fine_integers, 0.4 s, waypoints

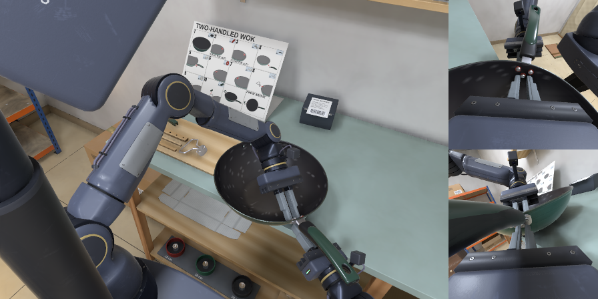R 425 -129 56, 55 84 7, 81 -51 -29, 7. L 446 -100 68, -53 -65 -54, -82 55 14, 13. Base. Camera -70 -199 746, 64 38 -67, 51 -86 0
42455,-12945,5556,-15944,-5765,-14514,709,44626,-10006,6771,10961,-18782,4103,1341,0,0,0

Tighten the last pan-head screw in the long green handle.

42447,-12938,5647,-15901,-5763,-14539,448,44485,-9960,6710,12574,-17316,2276,531,2,6,1
